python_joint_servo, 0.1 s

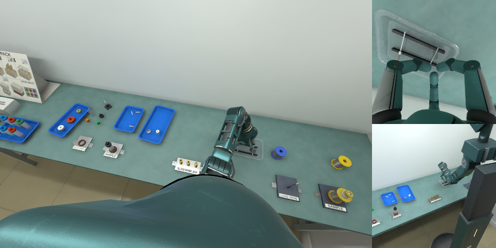R joints 5 29 67 -40 -90 -95, 551 -113 53, 6 -1 -100, 2 100 -1, 13, tips 0 -15 136, 13 7 136, -13 7 136. Torso joints 735. Base. Camera 96 24 816, 51 19 -84, 34 -94 0
arm.servo_j([0.084, 0.510, 1.172, -0.707, -1.571, -1.654])
arm.gripper.move(0.013)
arm.move_thumb(0.000, -0.015, 0.136)
arm.move_index(0.013, 0.007, 0.136)
arm.move_middle(-0.013, 0.007, 0.136)
torso.move(0.735)
base.move(0.000, 0.000, 0.000)

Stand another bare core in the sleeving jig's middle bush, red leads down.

arm.servo_j([0.091, 0.549, 1.067, -0.697, -1.552, -1.645])
arm.move_index(0.013, 0.007, 0.137)
arm.move_middle(-0.012, 0.008, 0.136)
